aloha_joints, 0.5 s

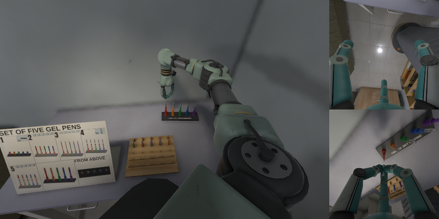R joints 84 56 -84 56 121 -108 -127, 548 -534 182, 0 0 -100, -95 32 1, 3, tips 0 -11 147, 7 4 146, -8 4 147. L joints 110 58 -82 126 -114 131 -66, 359 268 369, 0 1 -100, 0 -100 -1, 142, tips 0 82 147, 71 -41 147, -71 -41 147. Torso joints 377. Base. Head -45 42. Camera 85 -60 668, 52 -52 -67, -71 -71 0
[1.925, 1.019, -1.430, 2.200, -1.986, 2.280, -1.159, 1.00, 0.000, 0.082, 0.147, 0.071, -0.041, 0.147, -0.071, -0.041, 0.147, 1.463, 0.982, -1.468, 0.984, 2.118, -1.880, -2.211, 0.02, 0.000, -0.011, 0.147, 0.007, 0.004, 0.146, -0.008, 0.004, 0.147, 0.377, 0.000, 0.000, 0.000, -0.783, 0.734]

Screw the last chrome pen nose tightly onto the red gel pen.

[1.926, 1.019, -1.430, 2.200, -1.985, 2.280, -1.159, 1.00, 0.000, 0.082, 0.147, 0.071, -0.041, 0.147, -0.071, -0.041, 0.147, 1.441, 0.979, -1.463, 0.977, 2.092, -1.851, -2.228, 0.00, 0.000, 0.000, 0.142, -0.003, -0.002, 0.140, 0.004, -0.006, 0.138, 0.377, 0.000, 0.000, 0.000, -0.783, 0.734]
